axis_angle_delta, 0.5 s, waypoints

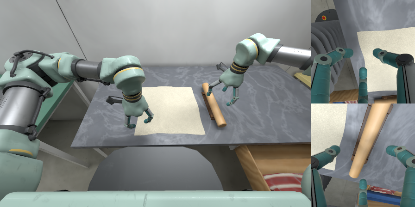R 504 -340 982, 0 0 -100, -19 -98 0, 100, tips 0 -58 147, 50 29 146, -50 29 147. L 353 72 985, 1 0 -100, 92 39 1, 46, tips 0 31 147, 26 -15 146, -27 -16 146. Base. Head 0 50. Camera 103 -2 1398, 64 0 -77, 0 -100 0

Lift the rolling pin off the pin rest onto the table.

right position: 2.8 -1.5 -3.7; rotation: 0.01 0.01 1.00 10.0; gripper: 10.1; thumb: 0.0 0.0 0.0; index: 0.0 0.0 0.0; middle: 0.0 0.0 0.0
left position: -1.6 4.6 0.1; rotation: 0.00 0.06 -1.00 8.4; gripper: 4.6; thumb: 0.0 0.0 0.0; index: 0.0 0.0 0.0; middle: 0.0 0.0 0.0
base: 0.0 0.0 0.1
head: 0.3 0.0
